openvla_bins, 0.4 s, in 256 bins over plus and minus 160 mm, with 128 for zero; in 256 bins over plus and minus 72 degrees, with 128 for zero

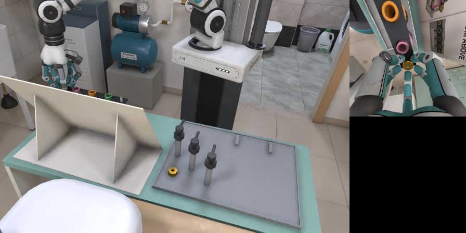R -384 -114 966, -5 80 60, -100 0 -8, 32, tips 0 -24 147, 23 -7 146, 14 20 147, -14 20 147, -23 -8 146. Base. Camera 634, 5 -80 -60

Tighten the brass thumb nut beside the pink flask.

128 128 129 128 126 126 52 128 128 128 128 128 128 128 128 128 128 128 128 128 128 128 128 128 128
